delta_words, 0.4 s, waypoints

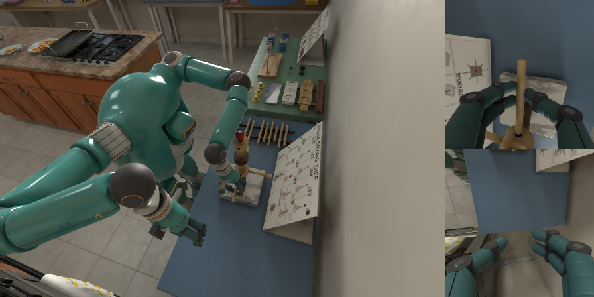R -138 523 163, 17 98 -5, 93 -18 -31, 34, tips 0 -26 146, 12 25 146, -12 25 147. L -22 758 403, 24 97 -6, -93 24 29, 7, tips 0 14 145, 12 -11 145, -12 -10 145. Base. Camera 902, -8 77 63, 100 10 0

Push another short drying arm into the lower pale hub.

R right 0 close 1t500500500i500500500m500499500 L right 1 away 5 close 7t500490496i500508497m500509496
